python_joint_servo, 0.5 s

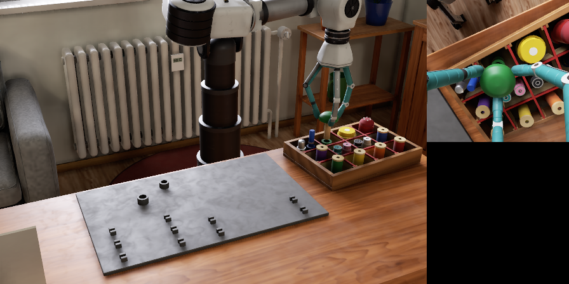R joints 78 19 -91 115 76 -91 66, 458 53 945, 0 0 -100, 86 50 0, 44, tips 0 -28 199, 24 14 199, -25 14 199. Torso joints 439. Base. Camera 1405 -830 1534, -77 44 -46, 50 87 -1
arm.servo_j([1.356, 0.335, -1.597, 2.010, 1.331, -1.581, 1.149])
arm.gripper.move(0.044)
arm.move_thumb(0.000, -0.028, 0.199)
arm.move_index(0.024, 0.014, 0.199)
arm.move_middle(-0.025, 0.014, 0.199)
torso.move(0.439)
base.move(0.000, 0.000, 0.000)

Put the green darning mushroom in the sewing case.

arm.servo_j([1.339, 0.323, -1.613, 1.985, 1.317, -1.577, 1.140])
arm.gripper.move(0.029)
arm.move_thumb(0.000, -0.014, 0.194)
arm.move_index(0.004, 0.002, 0.192)
arm.move_middle(-0.005, 0.002, 0.192)
